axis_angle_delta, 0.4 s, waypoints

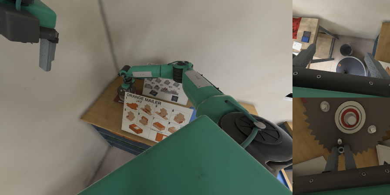R 700 -211 110, 0 -1 -100, 52 -86 1, 14. L 379 100 618, 10 59 -80, 64 -66 -40, 110. Base. Head -30 49. Camera 124 -40 715, 57 -33 -75, -50 -87 0

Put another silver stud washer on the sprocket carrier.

right position: 0.7 0.4 1.5; rotation: 0.73 0.57 -0.37 0.8; gripper: 1.0
left position: -0.1 0.0 0.0; rotation: -0.01 -0.98 0.18 0.3
base: 0.0 0.0 0.0
head: 0.1 0.0
